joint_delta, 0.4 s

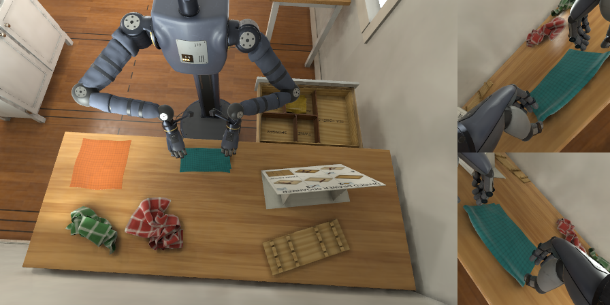R joints 78 37 -103 122 32 -67 81, 464 -57 203, 1 1 -100, 95 33 1, 26, tips 15 26 124, 21 68 125, 4 67 125, -13 68 122, -28 70 109. L joints 27 47 -47 130 25 -81 49, 445 160 203, 1 1 -100, -98 21 -1, 27, tips 15 -26 124, 21 -68 126, 4 -67 125, -12 -68 122, -28 -70 110. Torso joints 745. Base. Camera 790 173 1202, -30 0 -95, -4 100 1

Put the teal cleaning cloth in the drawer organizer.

R545523488426620671293501t500499501i500501501m500500500r500500499l500500500 L530535494485607587355501t500500500i500500500m500500500r500500500l500500500 B500500500
